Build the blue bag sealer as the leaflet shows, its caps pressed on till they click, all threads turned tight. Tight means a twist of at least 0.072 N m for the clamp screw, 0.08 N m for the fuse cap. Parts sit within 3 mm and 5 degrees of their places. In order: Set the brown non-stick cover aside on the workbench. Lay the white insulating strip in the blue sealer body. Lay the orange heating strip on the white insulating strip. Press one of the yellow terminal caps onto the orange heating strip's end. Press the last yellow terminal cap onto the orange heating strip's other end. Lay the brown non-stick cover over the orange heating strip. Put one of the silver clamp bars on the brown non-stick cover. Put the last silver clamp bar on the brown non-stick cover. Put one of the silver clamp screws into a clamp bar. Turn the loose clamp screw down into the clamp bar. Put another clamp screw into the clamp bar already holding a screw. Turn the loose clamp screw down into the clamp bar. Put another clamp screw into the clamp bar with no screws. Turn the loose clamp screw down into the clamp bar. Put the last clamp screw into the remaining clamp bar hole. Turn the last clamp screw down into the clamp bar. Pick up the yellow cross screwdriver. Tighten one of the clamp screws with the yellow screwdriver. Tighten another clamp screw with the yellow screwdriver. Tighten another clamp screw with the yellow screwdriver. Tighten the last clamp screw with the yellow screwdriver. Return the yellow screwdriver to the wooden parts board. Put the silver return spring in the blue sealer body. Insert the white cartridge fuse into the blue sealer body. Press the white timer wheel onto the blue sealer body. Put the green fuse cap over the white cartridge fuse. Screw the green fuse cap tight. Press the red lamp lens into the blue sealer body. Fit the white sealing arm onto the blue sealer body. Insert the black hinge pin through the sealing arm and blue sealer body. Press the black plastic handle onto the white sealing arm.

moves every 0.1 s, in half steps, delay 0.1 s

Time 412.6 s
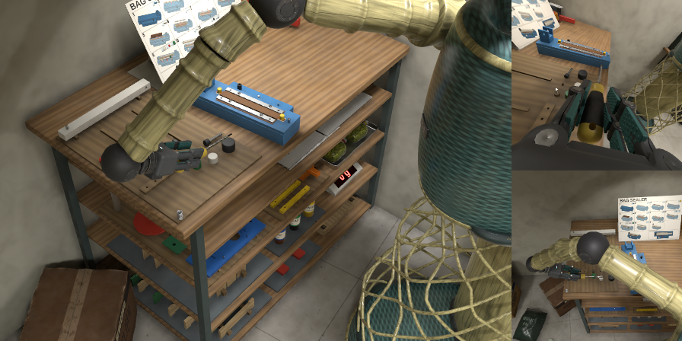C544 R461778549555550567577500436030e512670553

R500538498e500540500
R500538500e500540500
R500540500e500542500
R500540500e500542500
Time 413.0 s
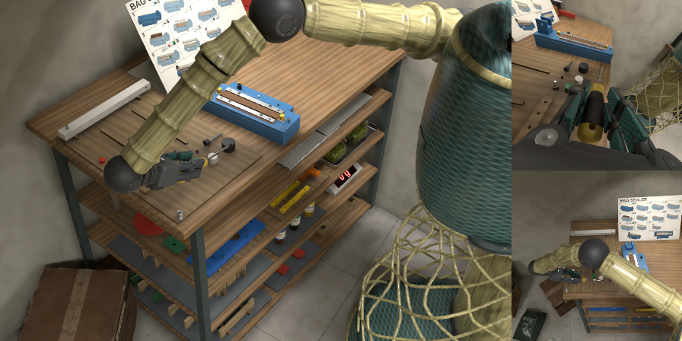C544 R461786549555550567577500436030e512679553

R500540500e500540498
R502536500e500538498
R502538500e500540500
R500540500e500542500
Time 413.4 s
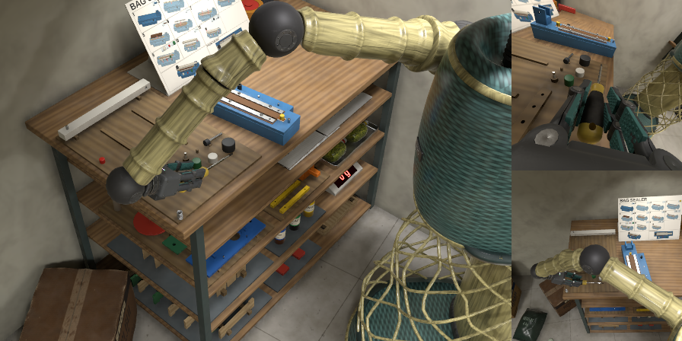C544 R461795549555550567577500436030e512687552

R500536500e500540500
R500524498e502530500
hold
R500500500
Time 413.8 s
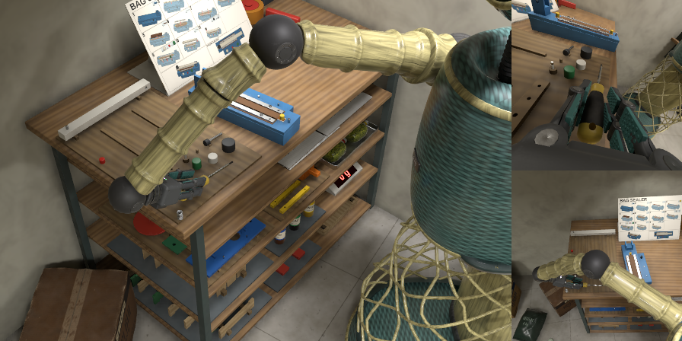C544 R461802549555550567577500436030e512695553

hold
hold
hold
R500504500
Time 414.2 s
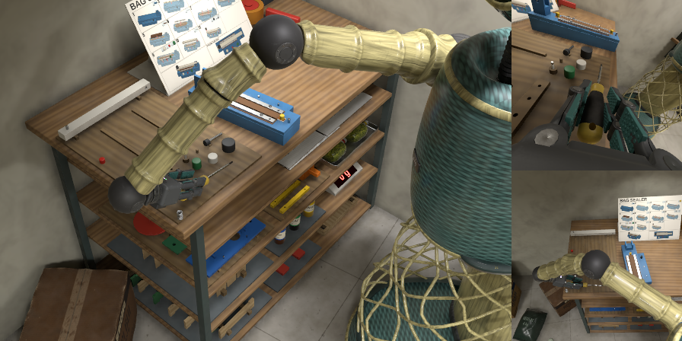C544 R461802549555550567577500436030e513696553

R500510500
R500516500502500500500
R500518500
R500514498
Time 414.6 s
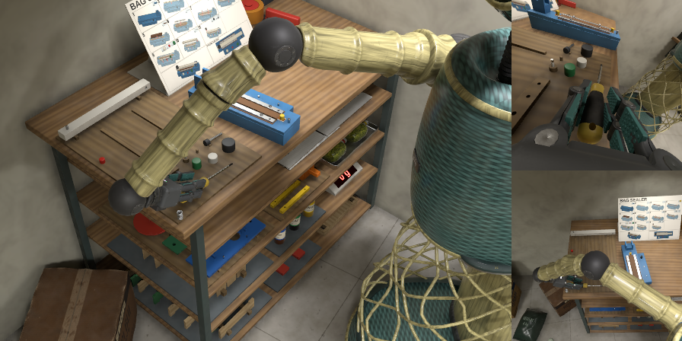C544 R461804549555550567577501436030e512697552

R500510500
R500506500
R500506500
hold
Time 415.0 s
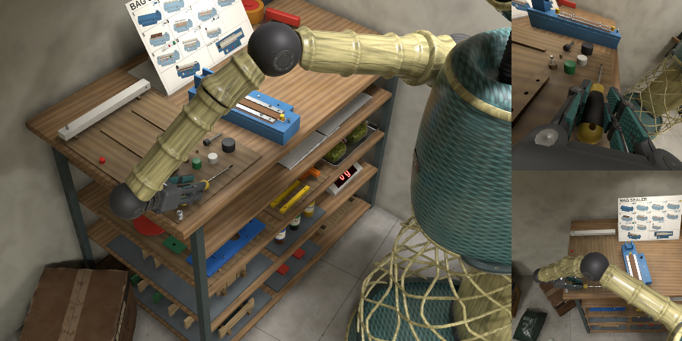C544 R461806549556549567577501436030e511700552

hold
hold
R500502500498500501514
hold
hold
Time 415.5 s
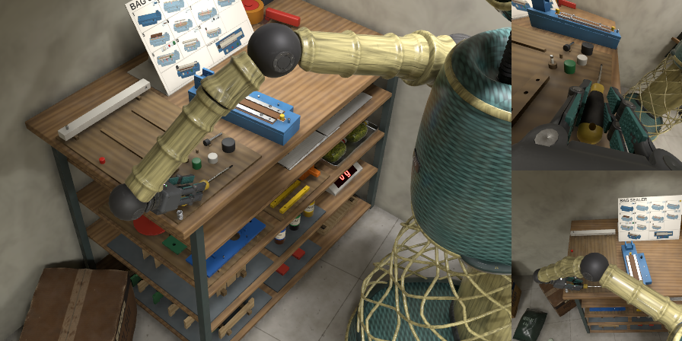C544 R461806549556549567577501436035e511700552

hold
hold
hold
hold
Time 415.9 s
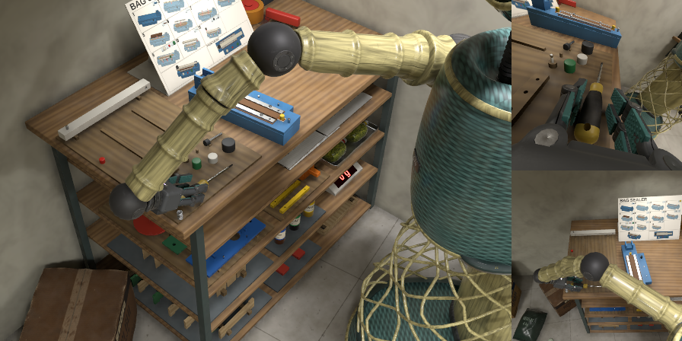C544 R461806549555549567577501436044e511700552

R500500500
hold
R500502500
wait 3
R500484500
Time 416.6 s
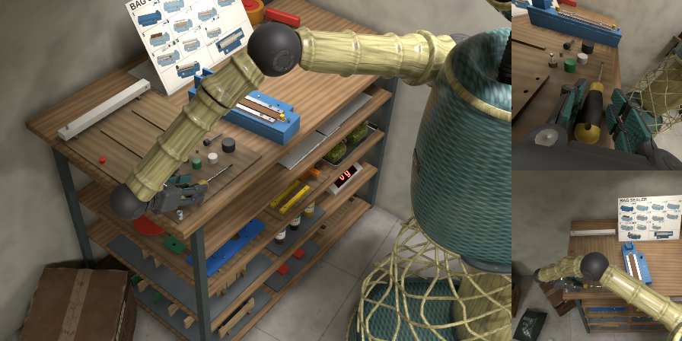C544 R461807549555549567577501436044e511700552

R500468500500500502490
R498448493492504506500
R493440486484510514500
R486454474473520526500
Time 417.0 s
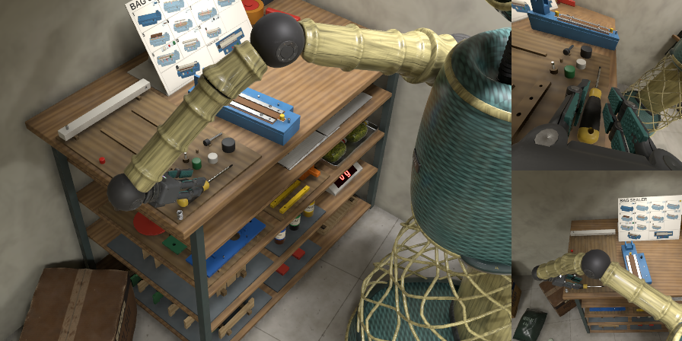C544 R460797547555556562575501433035e514690554

R482480465463526538500
R476496455456532551500
R472500449454538560500e533410574
R472500448457538565500e541408566
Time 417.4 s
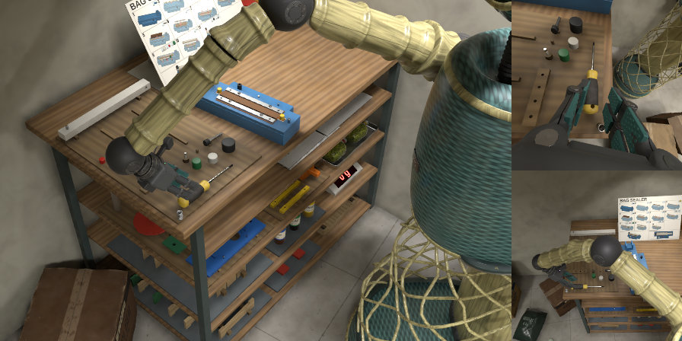C544 R456795540543583535561502420034e517678563

R472500449463536565500
R476500457472530555500
R483502469479522542500
R490516483487514526500
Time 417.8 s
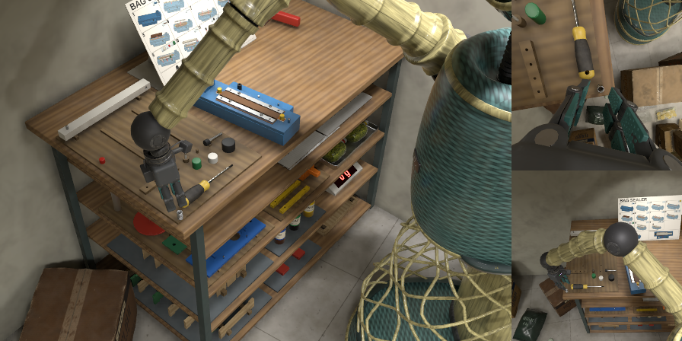C544 R451795530509599506539502408034e526661572

R495526495495506513500
R499522498
R499508498500500502500
R500500500
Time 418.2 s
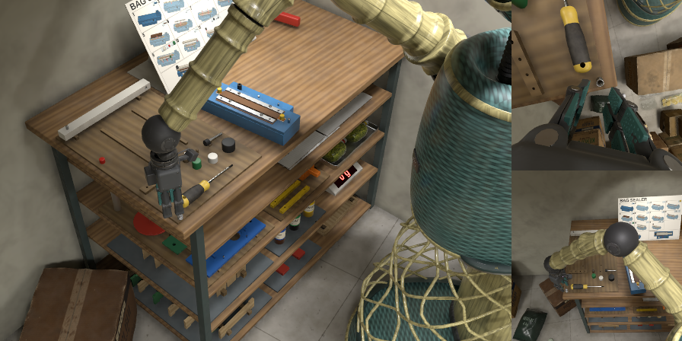C544 R450799528500600501535501406035e528659570

hold
R502502500500500500488
R508506502
R516510504
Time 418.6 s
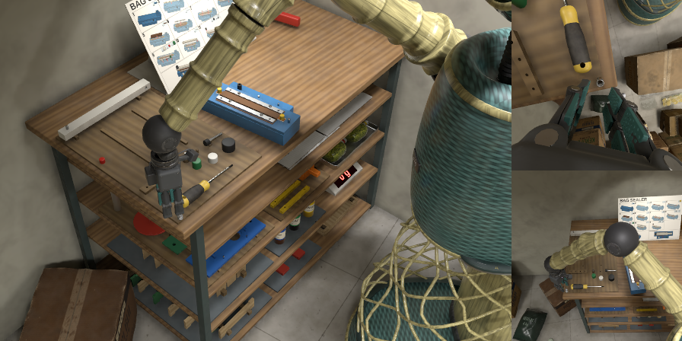C544 R450799528500600501535501406030e528659571

R523520508498502500500
R525530508
R515528506
R506520501
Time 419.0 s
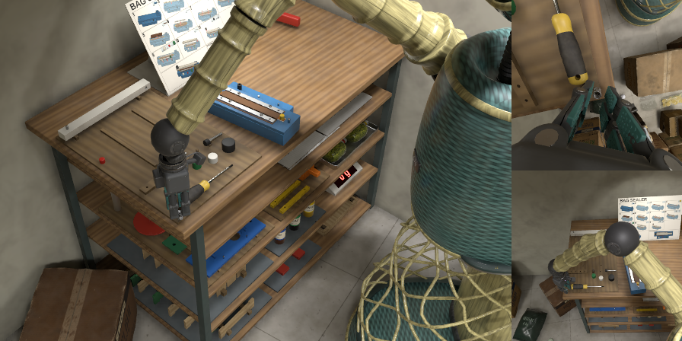C544 R454804530500600500534500406022e528659571

R502510499
hold
R500500500
R500500500500500500486
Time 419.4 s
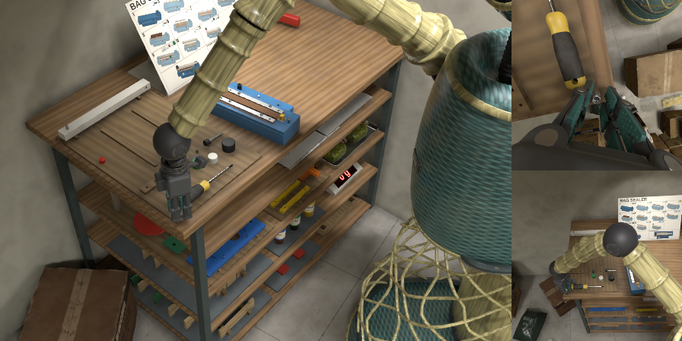C544 R455806530500600500534500406022e527660571

R500500500
hold
hold
hold
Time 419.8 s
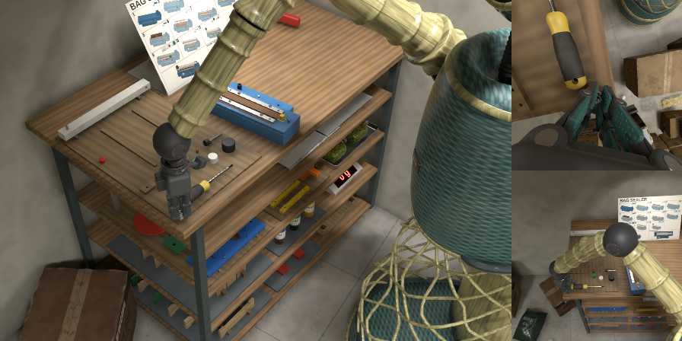C544 R455806530500600500534500406009e527660571

R500500500500500500497
hold
hold
R500490500
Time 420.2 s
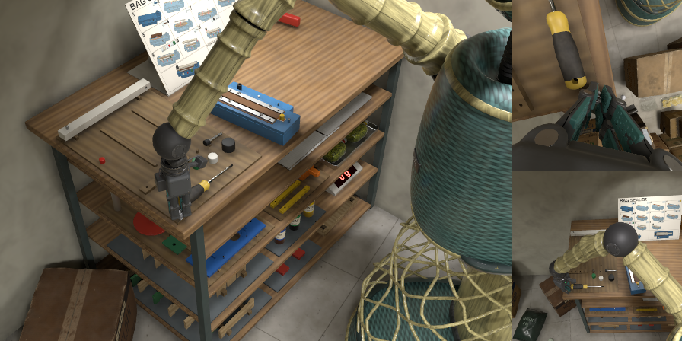C544 R455806530500600500534500406008e527660571

R502478500
R507456506
R515440514
R531430533
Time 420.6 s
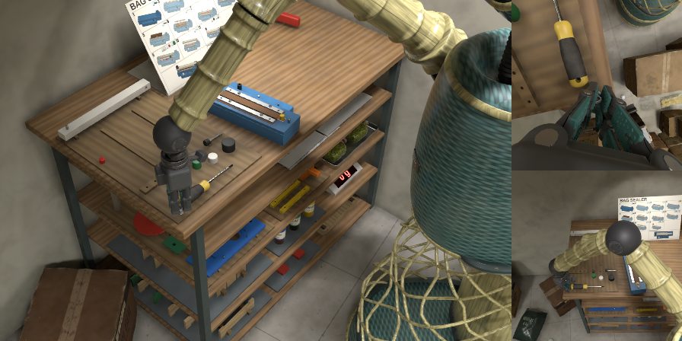C544 R455800531500600500534500406008e529657572

R549432552
R562446572500498500500
R572466582
R577484588e551452560
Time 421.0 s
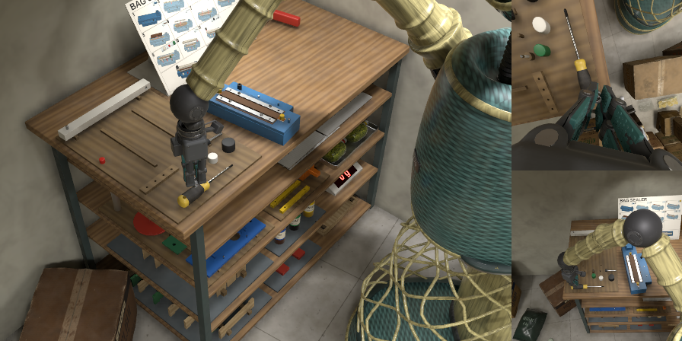C544 R466787544499600500535500406008e540644581

R579494588e547460559
R581500589e545464557
R581500589e546466553
R579500588502498499500e546470553
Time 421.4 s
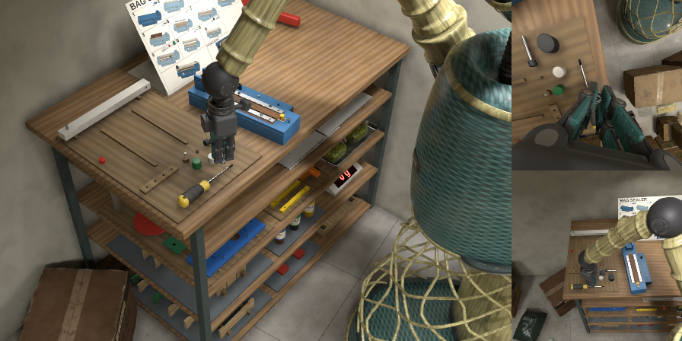C544 R483786563499600500535500406008e551634594

R579500588
R579500588
R579500588
R579500586
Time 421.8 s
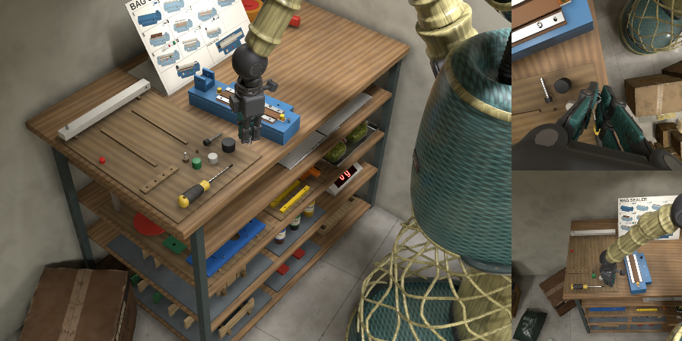C544 R501785585499600500536501407008e564627609

R579500586
R577500586
R574500583
R561500569502498499500
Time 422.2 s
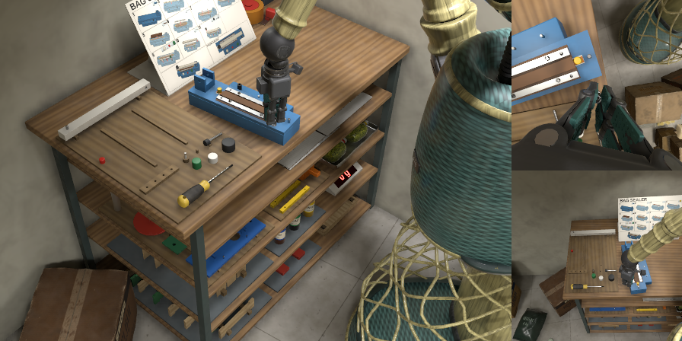C544 R516785601499600500536501407008e573624617

R546500553
R527510532
R513518516
R503518505
